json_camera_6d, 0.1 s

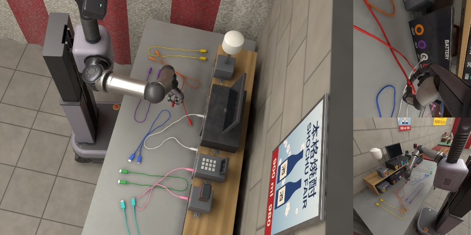R -15 -72 1952, -36 72 59, 93 35 13, 3, tips 14 26 90, 17 46 92, 5 38 53, -8 36 47. Base. Camera 1816, 7 -42 -91
{"arm": {"position": [-0.015, -0.072, 1.952], "rotation": [0.114, -0.596, 0.795, 0.928, 0.350, 0.130], "gripper": 0.003, "thumb": [0.014, 0.026, 0.090], "index": [0.017, 0.046, 0.092], "middle": [0.005, 0.038, 0.053], "ring": [-0.008, 0.036, 0.047]}, "base": [0.000, 0.000, 0.000]}

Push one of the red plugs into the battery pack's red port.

{"arm": {"position": [-0.009, -0.052, 1.945], "rotation": [-0.301, -0.589, 0.750, 0.951, -0.125, 0.283], "gripper": 0.000, "thumb": [0.015, 0.035, 0.085], "index": [0.018, 0.033, 0.083], "middle": [0.005, 0.038, 0.053], "ring": [-0.008, 0.035, 0.047]}, "base": [0.000, 0.000, 0.000]}
